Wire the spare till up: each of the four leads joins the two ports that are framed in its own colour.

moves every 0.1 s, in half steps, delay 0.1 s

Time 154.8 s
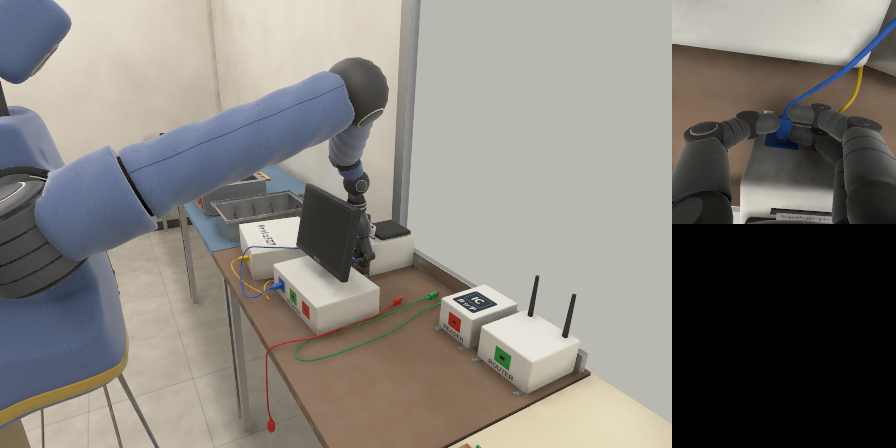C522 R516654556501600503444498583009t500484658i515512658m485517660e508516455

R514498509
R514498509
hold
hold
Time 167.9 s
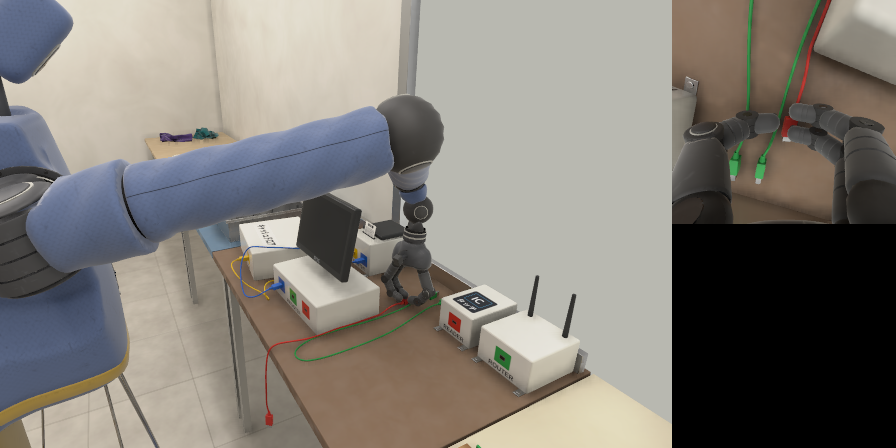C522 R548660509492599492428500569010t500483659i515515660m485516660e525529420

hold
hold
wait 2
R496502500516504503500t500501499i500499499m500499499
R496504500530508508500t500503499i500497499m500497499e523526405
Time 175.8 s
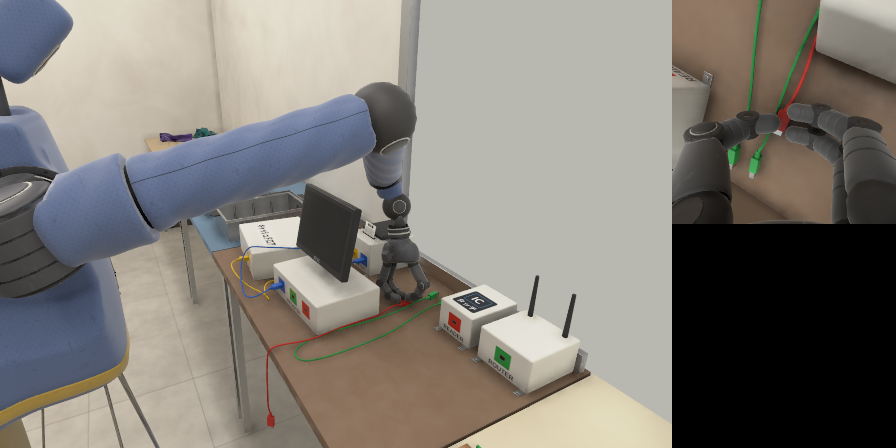C522 R547661511509596473425524561010t500483658i515515660m485515660e518525440

R496500500506500502500
R496502498512498503500
R496506498522498503500
R498506498526498505500
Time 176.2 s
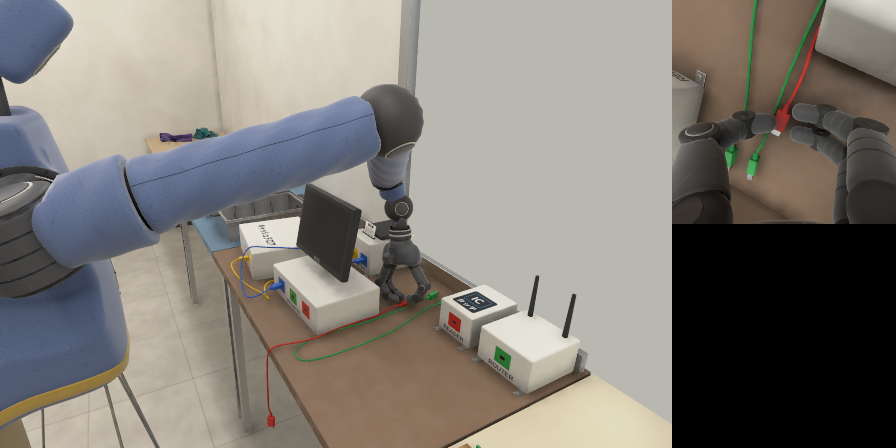C522 R547662511507598480424518562017t500480658i515519660m485519660e520526435

R496506498526498507500t500500501
R496508502522498507500
R496512502518500507500t500499503
R494510504512500507500
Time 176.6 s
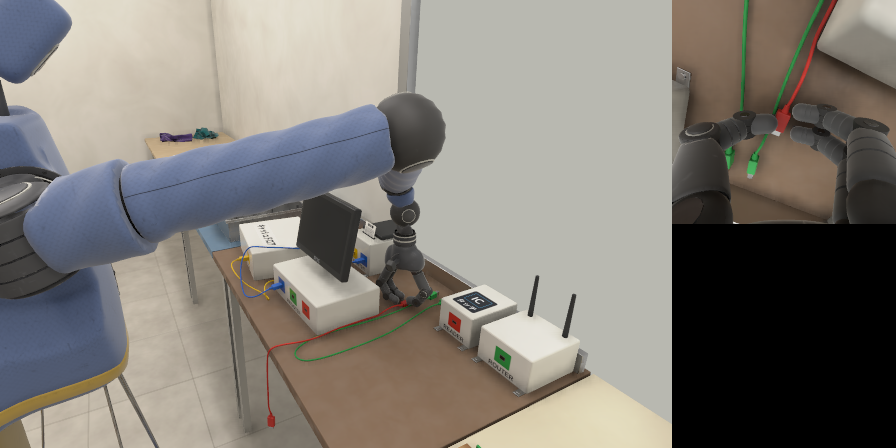C522 R547662511503600497423504563016t500481656i515519660m485519660e526528419

R494510502i500498500m500498500
Rt500501504i500495500m500495500
Rt500501503
hold
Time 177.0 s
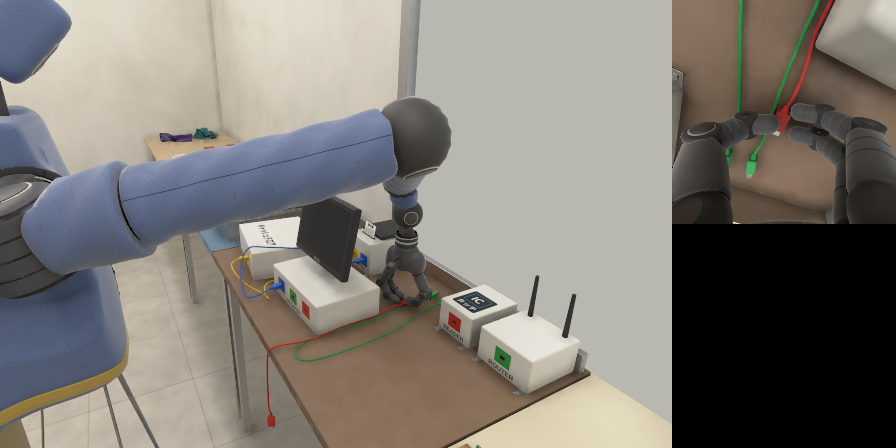C522 R547662511501600500423501564010t500484655i515516660m485516660e527529414

Rt500499504
Rt500497503i500498499m500498499
Rt500500502i500495498m500496498
Rt500503500i500492496m500493496
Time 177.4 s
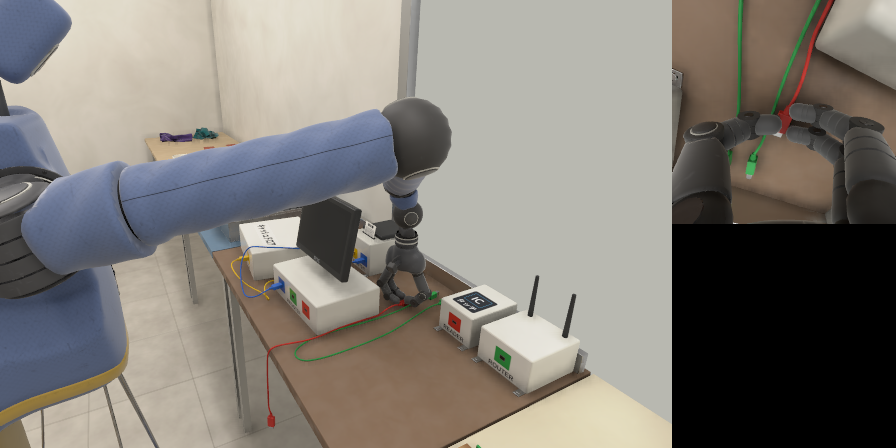C522 R547662511501600500423500564007t500486654i515515660m485514660e527529414

Ri500492496
Ri500492496
Rt500503501m500493497
Ri500492497
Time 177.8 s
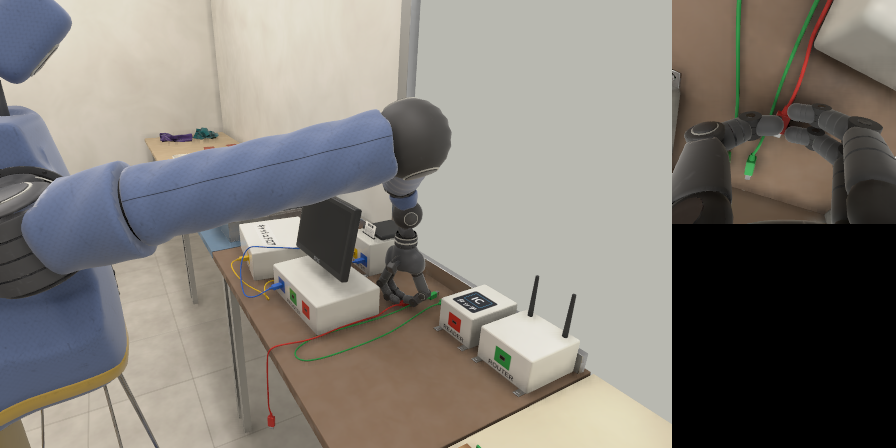C522 R546663512501600500423500564001t500489653i515512659m485511659e527530414

Rt500500503
Rt500498504i500499501m500497500
Rt500496505m500499501
Ri500501502
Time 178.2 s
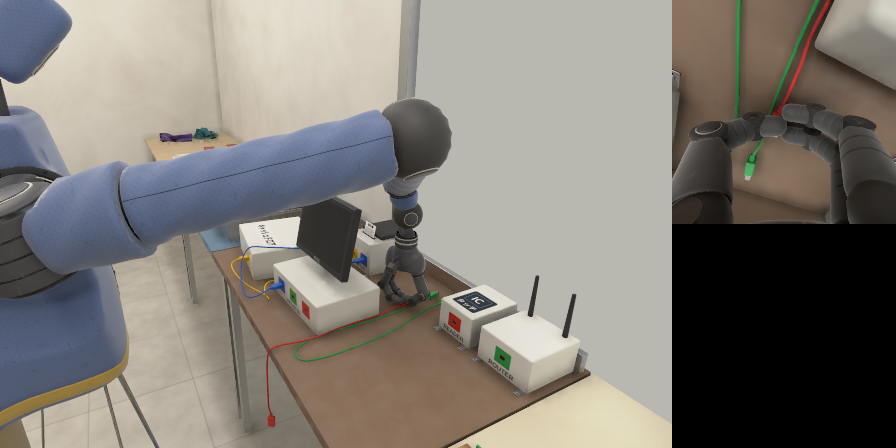C522 R546663512501600500423500564000t500492652i515507657m485508658e527530414

Rt500496505
Rt500495505
Rm500500501
R498506500t500495506i500501501
R498504504t500494506i500505501m500506501
R499500512500498500500
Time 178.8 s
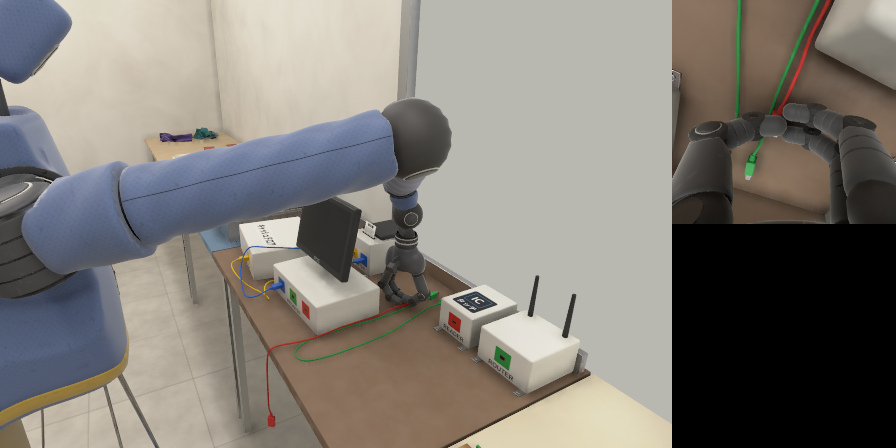C522 R546663511501600500423500564000t500491652i515508659m485508659e527530414

R499496522t500494505i500505500e495500524
R500494530502502498500t500493505i500503500
R500494532504504498500t500494505m500501500
R499494528504504496500t500493504i500502500m500502500
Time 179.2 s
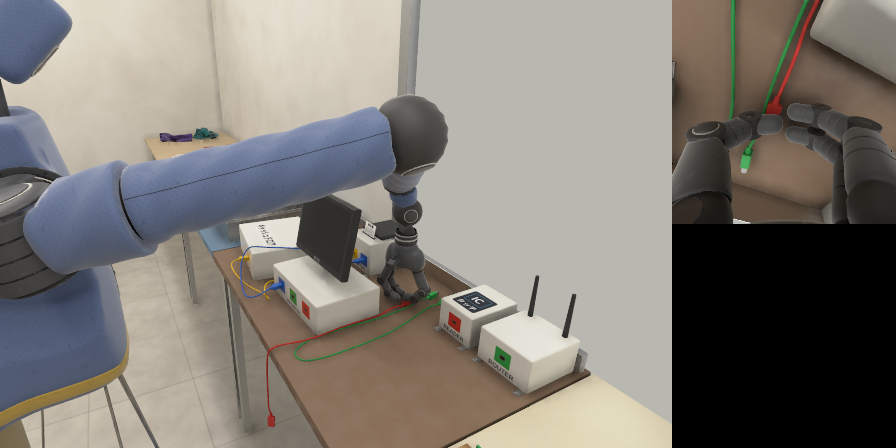C522 R547662515501600501423500564005t500486656i515513660m485513660e526529417

R497494520504506496500t500495503
R495494514504508496500
R496494508
Rt500501500
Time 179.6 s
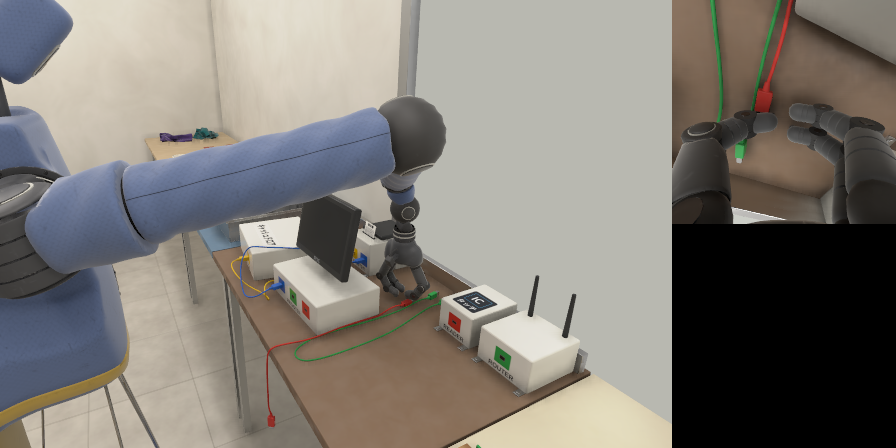C522 R547661520504600503426500567013t500480660i515515660m485515660e526529418

Rt500502498
Rt500503498
hold
hold
R496486492494504498500t500495500i500506500m500506500
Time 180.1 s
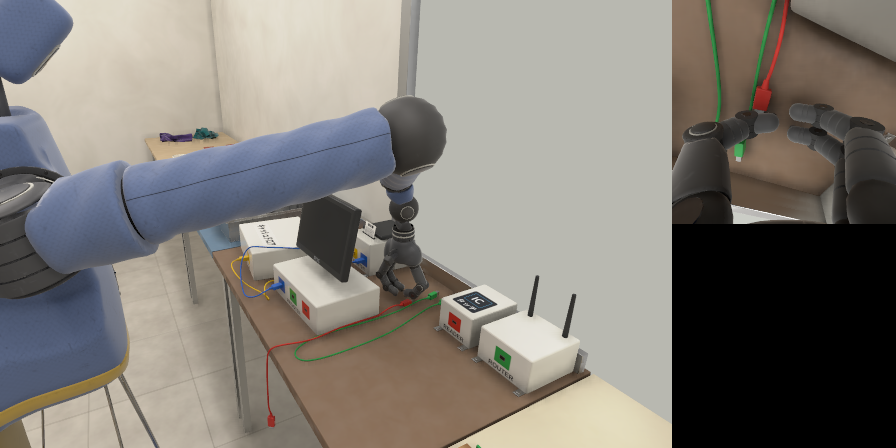C522 R547660520504600504426500567010t500483659i515515660m485515660e526529418

R495478482488506495500
R492482470482508493500
R492496462478510491500
R494508464476510491500
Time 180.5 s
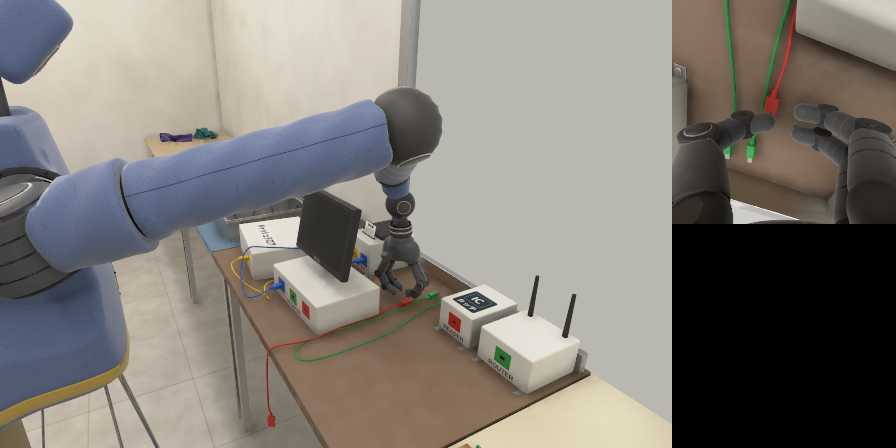C522 R546658515508600495429509570021t500478659i515521660m485521660e525526421

R497514472480508493500
R499520482486504493500e490508542
R499522490490502495500
R498512496
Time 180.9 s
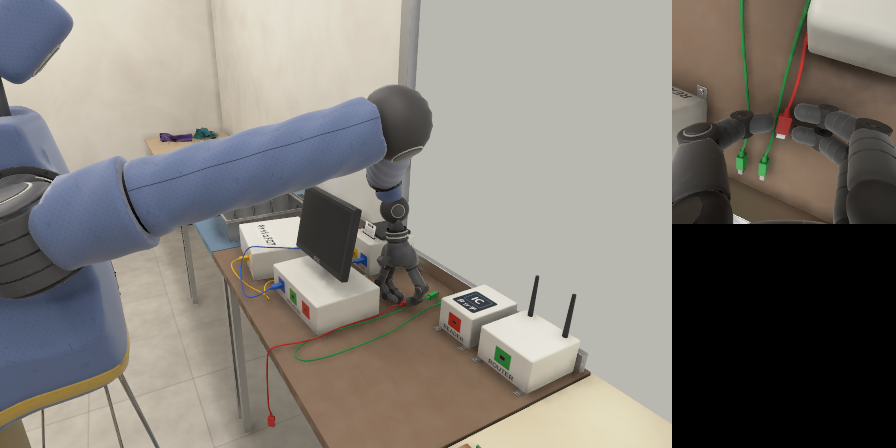C522 R546662509512598482433521572021t500477659i515521660m485521660e522526428

hold
hold
Rt500506500i500495500m500496501
hold
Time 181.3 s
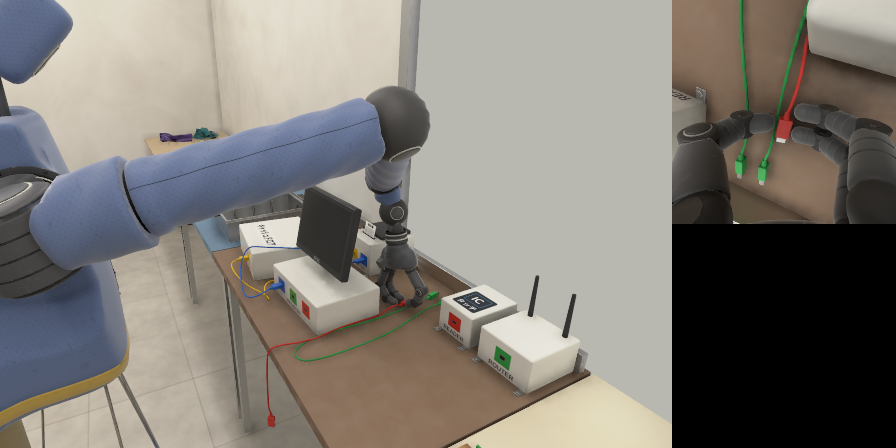C522 R546663509512597481434522572021t500478659i515521660m485520659e522526430

R498500502t500505500i500495500m500496501
Rt500499500i500499500m500500501
Rt500501498i500499499m500499499
Rt500502498i500498499m500498499
hold
Rt500502499
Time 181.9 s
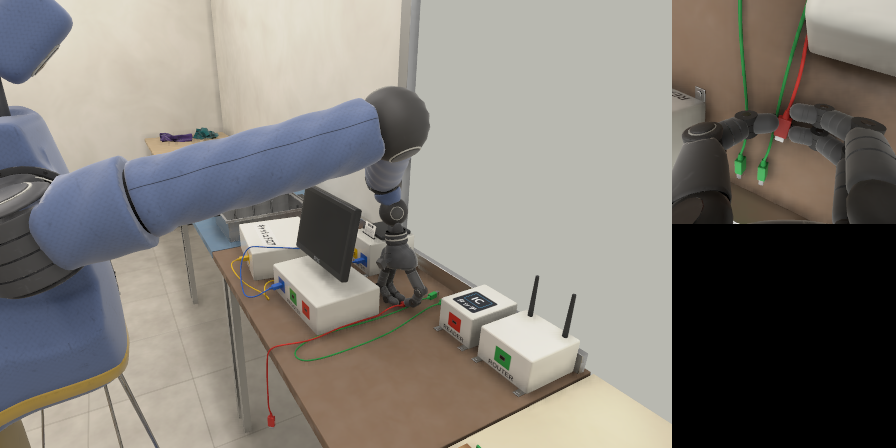C522 R546663509512597481434522572011t500482658i515515659m485517659e522526430

Rt500503499m500497499
Rt500504499i500498499
Rt500504498m500496499
Rt500505498i500497499
Rm500495498
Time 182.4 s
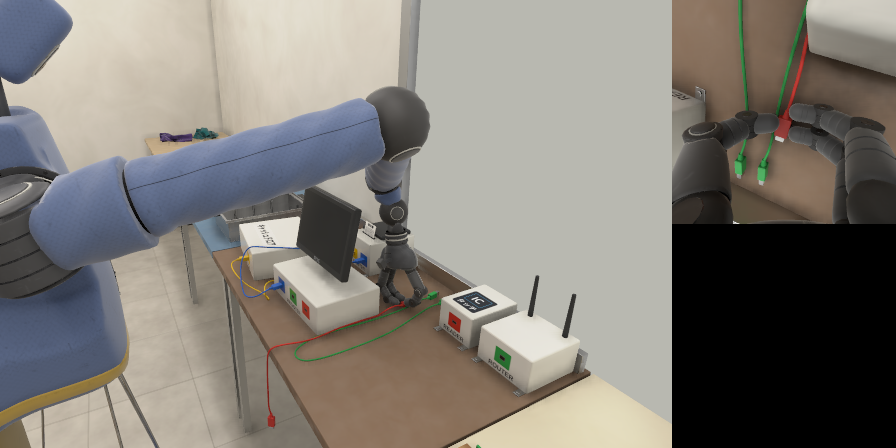C522 R546663509512597481434522572011t500483658i515515659m485517660e522526430

Rt500506497
Ri500496498m500494498
R498498504500496500500
R497496510500490500500t500507496m500493497
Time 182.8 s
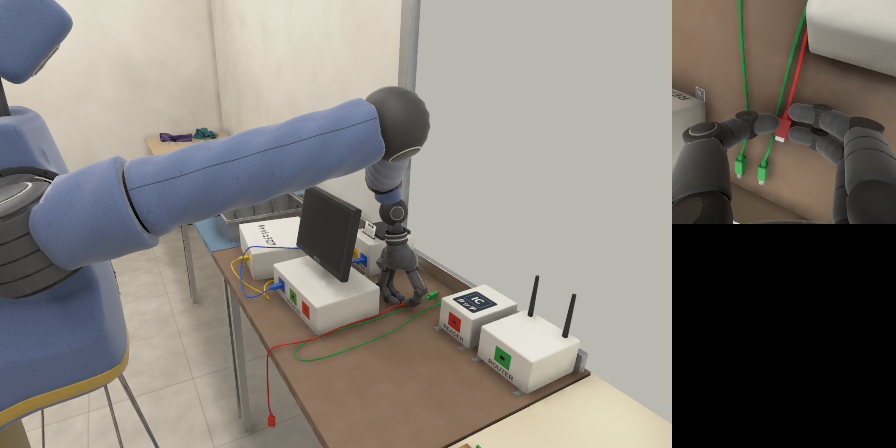C522 R546663509512597481434522571010t500483658i515514659m485517660e522526430

R497498514498486498500
R497498514498486498500t500508496i500495498m500492497
R497498510500490500500t500507496i500497498m500494497
Rt500502499i500501500m500498499
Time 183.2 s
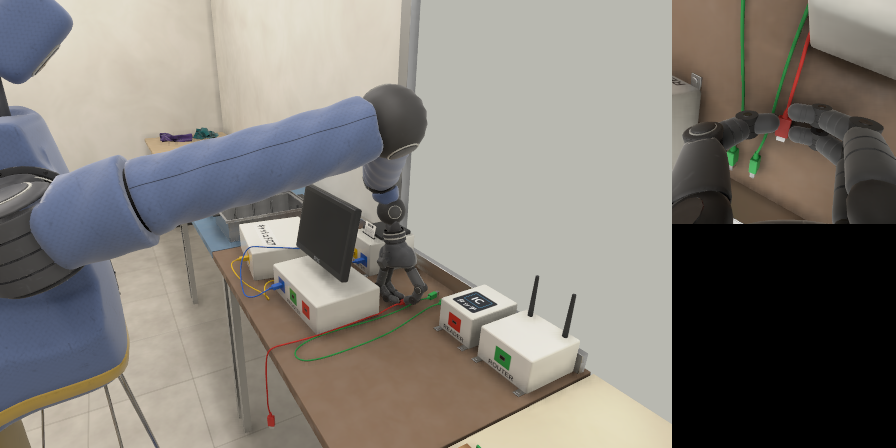C522 R546663512514597482427523565010t500483658i515514659m485517660e521526432

Rt500497500i500505501m500502500
Rt500496500i500506501
Rt500496501m500503500
hold
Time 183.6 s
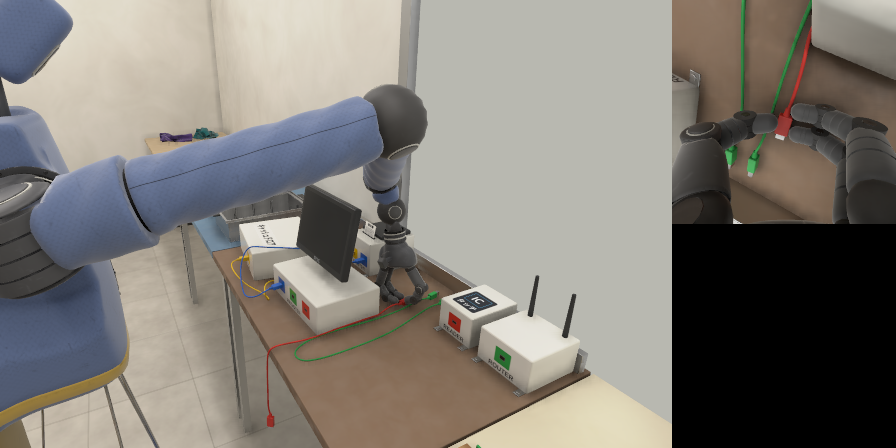C522 R546663512514597483427522564015t500480658i515518660m485517660e521526432

R496500500506500504500m500503501
R498502498515498513500
R500502496523498517500
R500502496525498519500
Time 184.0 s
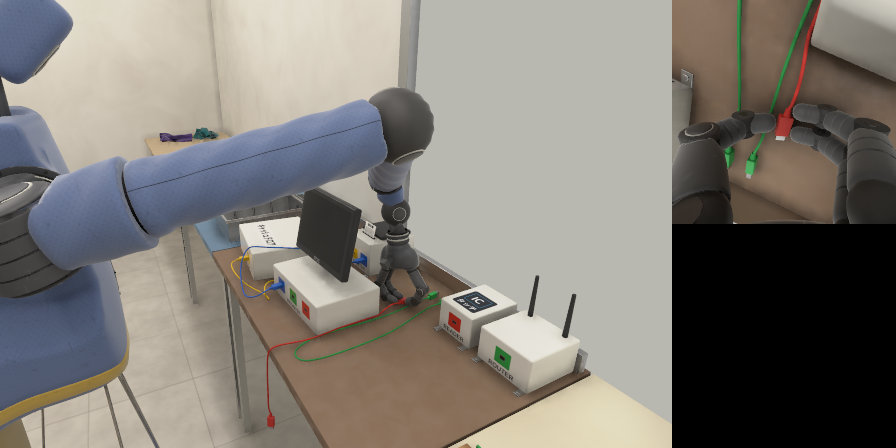C522 R546663512509599490425513565019t500479659i515520660m485519659e523527427

R500502498517500515500
hold
Rt500500501m500499500
Rt500501501i500499500m500498500
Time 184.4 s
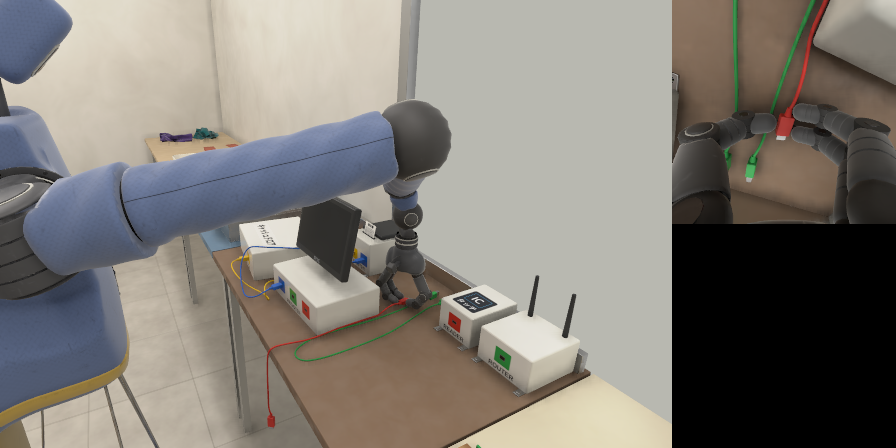C522 R546663512501600500424501566019t500479658i515520660m485520660e527530415

R496502500502500500500t500505501i500495500m500495500
Rt500500501m500495500
R496502500i500499500m500499500
Rt500503499i500498499m500497498
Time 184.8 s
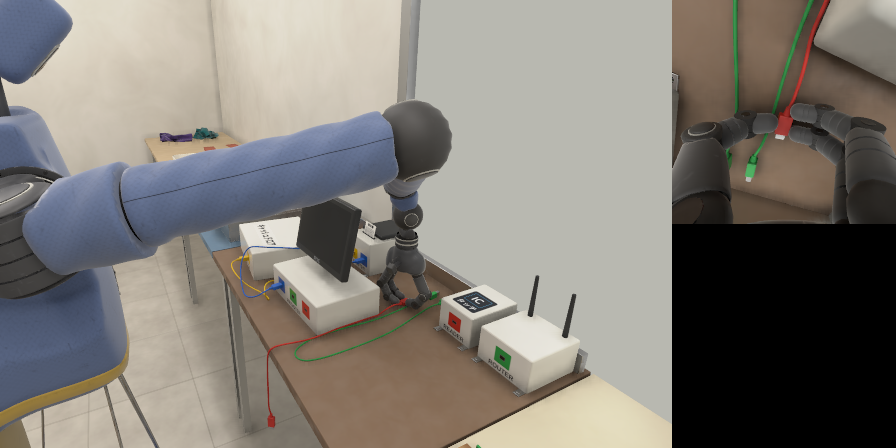C522 R547663512501600500425500566013t500481658i515516660m485517661e527530414

Rt500507497i500495497m500494496
Rt500509496i500494496m500493496
Ri500494497
hold
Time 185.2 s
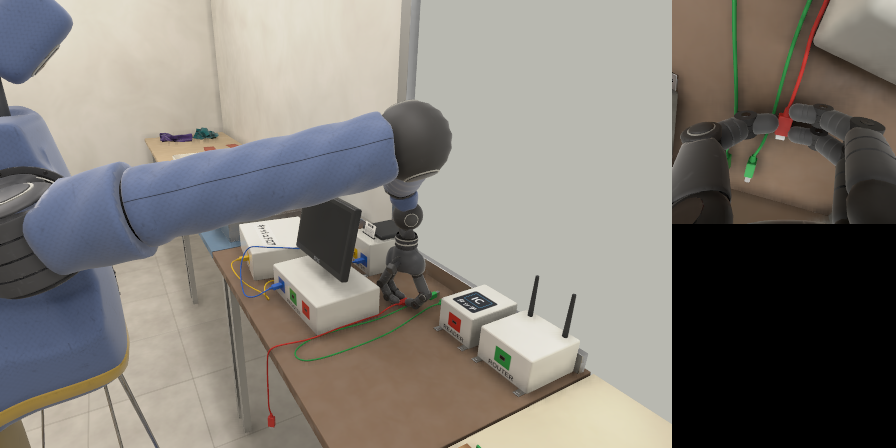C522 R547663512501600500425500566011t500482657i515515659m485516659e527530414

hold
Rt500508497
hold
hold
R496498502t500505498i500498499m500496498
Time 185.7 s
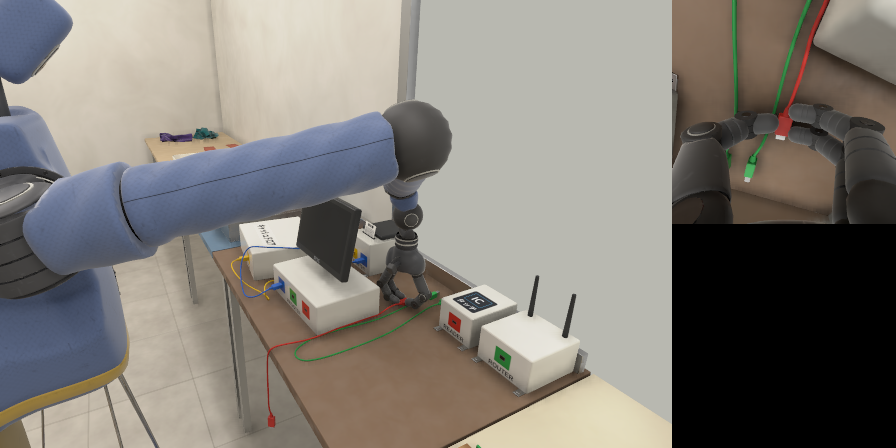C522 R547663512501600500425500566011t500482657i515515659m485516659e527530414

R496496500t500499500i500502500m500501500
Rt500497501i500505501m500504501
R494498498t500496501i500505501
R492498498m500503501
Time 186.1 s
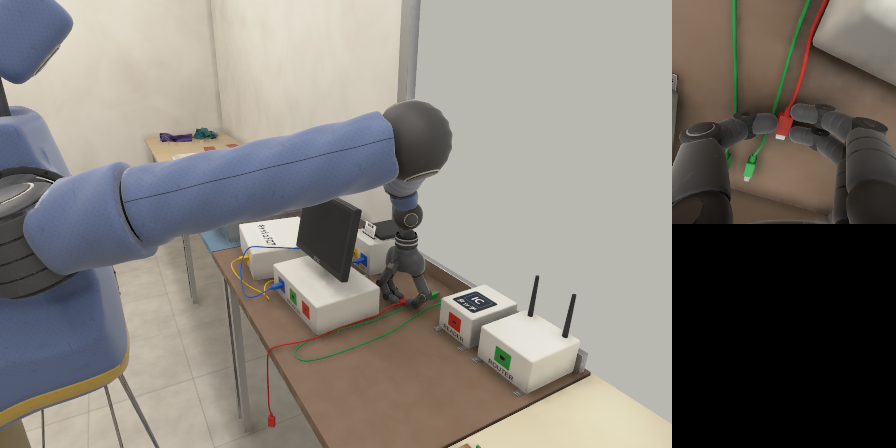C522 R546663512501600500424500566014t500481657i515517659m485518660e527530414

R492498496m500501500
R494500498t500498502
Rt500498502i500499500
Rt500504501i500495500m500495500
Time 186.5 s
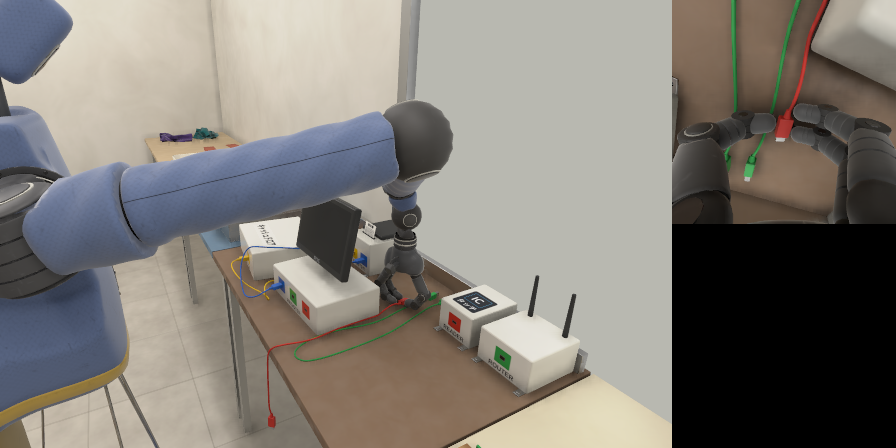C522 R546663511501600500425500566019t500479658i515520660m485520660e527530413

hold
Rt500504500i500495500m500495500
Rt500499500i500499500m500499500
Rt500503498i500497498m500497498
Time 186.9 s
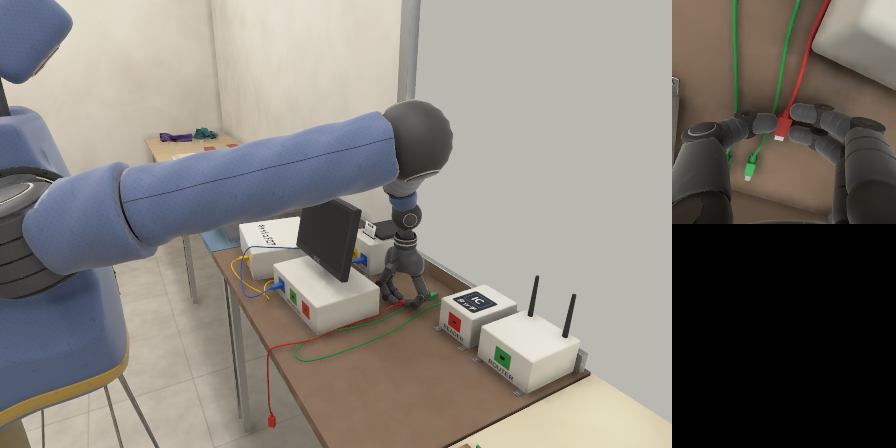C522 R546663511501600500425500566012t500481658i515516660m485516660e527530413

Rt500506497i500495497m500494497
Rt500509496i500493496m500493496
Ri500494497m500493497
hold
